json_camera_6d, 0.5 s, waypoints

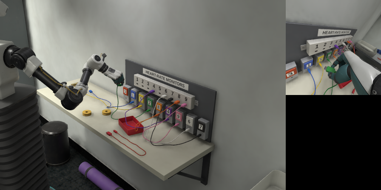R -149 -71 1986, 23 75 62, 94 -1 -34, 6, tips 16 32 124, 15 61 126, 7 45 63, -11 43 55, -22 42 51. Base. Camera 1829, 1 -91 -41
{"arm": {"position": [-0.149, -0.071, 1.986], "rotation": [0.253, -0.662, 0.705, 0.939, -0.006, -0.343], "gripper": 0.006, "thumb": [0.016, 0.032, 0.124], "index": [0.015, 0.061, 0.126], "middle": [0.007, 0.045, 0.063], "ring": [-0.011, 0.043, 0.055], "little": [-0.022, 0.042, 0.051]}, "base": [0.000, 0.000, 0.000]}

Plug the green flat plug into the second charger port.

{"arm": {"position": [-0.087, -0.063, 1.984], "rotation": [0.535, -0.714, 0.451, 0.769, 0.192, -0.609], "gripper": 0.000, "thumb": [0.017, 0.047, 0.120], "index": [0.018, 0.045, 0.120], "middle": [0.007, 0.045, 0.063], "ring": [-0.011, 0.044, 0.055], "little": [-0.021, 0.042, 0.051]}, "base": [0.000, 0.000, 0.000]}
